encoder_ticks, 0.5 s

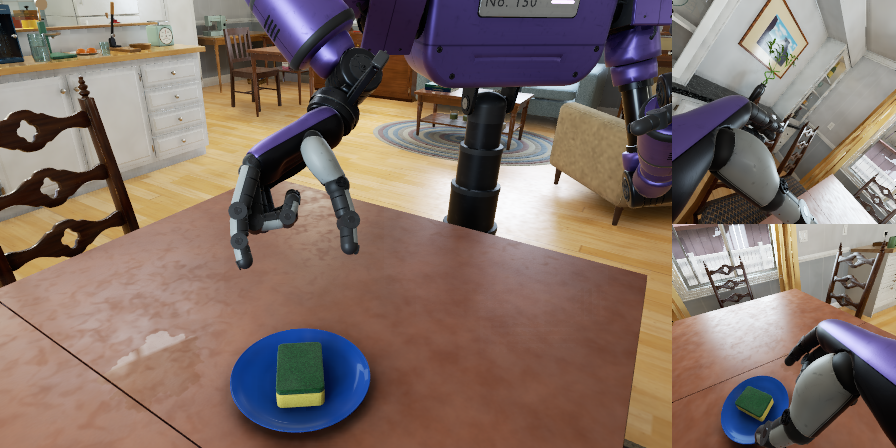R joints -31 126 2 136 -149 73 13, 632 -617 935, 66 5 -75, 7 -100 0, 91, tips 26 1 217, 26 162 219, 11 76 130, -17 70 116, -37 69 104. L joints 17 13 -29 136 2 -56 94, 663 29 1088, 44 -88 -18, -90 -42 -13, 168, tips 26 18 216, 37 -182 218, 7 -183 219, -22 -184 213, -49 -181 180. Torso joints 405. Camera 1244 -672 1276, -88 17 -44, 19 98 0
1692,3482,2072,3599,358,2873,2191,91,26,1,217,26,162,219,11,76,130,-17,70,116,-37,69,104,2241,2201,1714,3596,2069,1413,3114,168,26,18,216,37,-182,218,7,-183,219,-22,-184,213,-49,-181,180,405

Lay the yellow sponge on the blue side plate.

done
